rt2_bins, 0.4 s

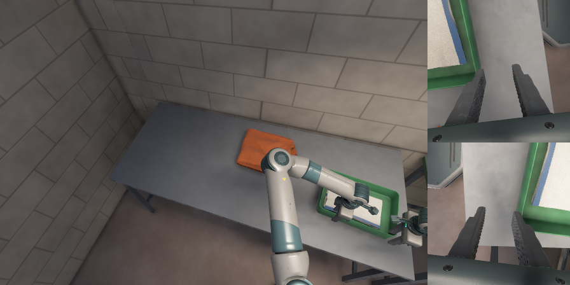R 497 -127 198, 0 0 -100, 100 -1 0, 42. L 500 110 198, 0 0 -100, -100 1 0, 42. Base. Camera -17 386 1342, 48 33 -81, 44 -89 -10

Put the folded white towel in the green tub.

0 129 128 127 128 128 128 172 129 128 127 128 128 128 171 67 128 128
